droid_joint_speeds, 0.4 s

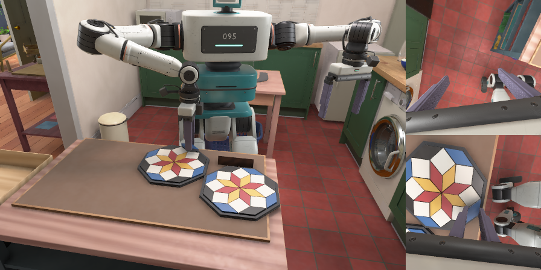R joints 100 42 -116 130 -96 71 12, 324 -156 45, 0 0 -100, -96 27 0, 28. L joints 117 81 -108 123 -82 95 -127, 350 360 166, 0 0 -100, 20 -98 0, 128. Torso joints 250. Base. Camera 1180 -199 545, -88 9 -48, 10 100 1

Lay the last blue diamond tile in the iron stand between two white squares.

[0.00, -0.01, 0.00, 0.02, -0.03, -0.01, 0.01, 0.82, 0.00, 0.00, 0.00, 0.00, 0.00, 0.00, 0.00, 0.00, 0.000, 0.000, 0.000, 0.000]
